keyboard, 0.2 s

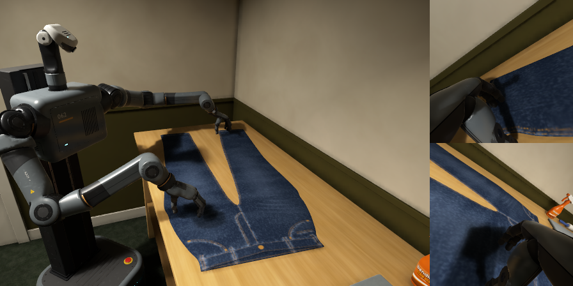R -84 628 783, 3 100 5, 100 -4 9, 67, tips 17 5 124, 27 89 125, 6 89 125, -16 88 121. L 65 633 1553, 4 100 -2, -84 3 -54, 68, tips 17 -4 124, 27 -89 125, 6 -89 125, -16 -89 121. Camera 668, 1 42 91, 100 -2 0

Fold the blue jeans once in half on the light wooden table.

R> d5 r3 s18 q3 L> a41 r3 s8 e1
